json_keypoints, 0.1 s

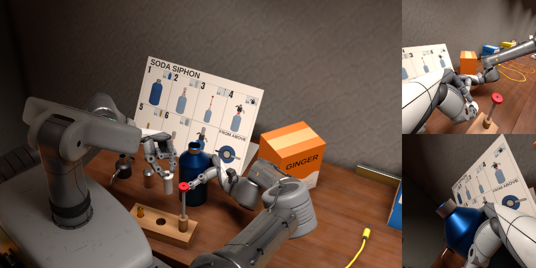R 573 270 117, -58 77 -25, 80 60 0, 104, tips 6 -31 123, 25 117 133, 6 94 136, -11 97 131. L 463 231 211, -4 -59 -80, -100 6 0, 7, tips 15 -31 134, 17 -61 135, 7 -48 68, -11 -46 60. Base. Camera -215 -567 1212, 54 54 -64, 72 -69 3
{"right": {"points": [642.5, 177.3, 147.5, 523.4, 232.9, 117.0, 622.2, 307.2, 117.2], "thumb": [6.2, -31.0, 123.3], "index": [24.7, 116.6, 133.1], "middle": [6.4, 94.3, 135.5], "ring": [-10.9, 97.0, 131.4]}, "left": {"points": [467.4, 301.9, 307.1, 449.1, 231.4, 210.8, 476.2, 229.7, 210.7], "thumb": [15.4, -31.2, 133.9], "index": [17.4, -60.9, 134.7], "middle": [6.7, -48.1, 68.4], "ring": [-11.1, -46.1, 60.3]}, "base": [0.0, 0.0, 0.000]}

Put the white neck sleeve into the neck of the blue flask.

{"right": {"points": [642.0, 176.9, 147.7, 522.9, 232.7, 117.1, 621.8, 306.9, 117.3], "thumb": [6.2, -23.6, 127.2], "index": [24.7, 110.6, 135.1], "middle": [6.8, 93.7, 135.4], "ring": [-11.0, 99.7, 131.4]}, "left": {"points": [499.2, 309.3, 351.0, 484.8, 237.7, 255.2, 504.9, 236.5, 255.2], "thumb": [15.5, -40.3, 131.3], "index": [18.3, -53.9, 131.8], "middle": [6.7, -48.3, 67.7], "ring": [-11.0, -46.0, 60.3]}}
